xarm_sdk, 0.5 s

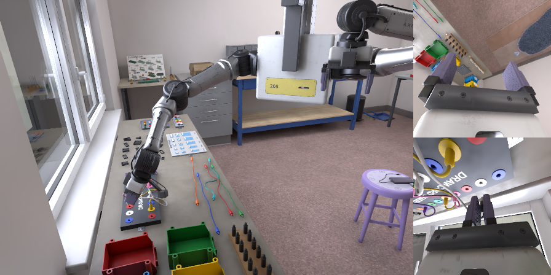R 676 -400 84, 18 -42 -89, 92 39 0, 10. L 430 221 482, 0 0 -100, 0 100 0, 94. Base. Camera 1225 250 634, -80 -47 -37, -49 87 -4
right.set_servo_cartesian([676.1, -399.8, 83.5, -179.8, 27.3, 113.1])
right.set_gripper_position(86)
left.set_servo_cartesian([429.6, 221.3, 482.4, 180.0, 0.0, -180.0])
left.set_gripper_position(850)
base.move(0.0, 0.0, 0.0)

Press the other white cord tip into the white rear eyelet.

right.set_servo_cartesian([675.1, -400.7, 54.2, -179.8, 27.3, 113.1])
right.set_gripper_position(0)
left.set_servo_cartesian([429.5, 220.6, 482.2, 180.0, 0.0, -180.0])
base.move(-0.1, -0.1, 0.0)
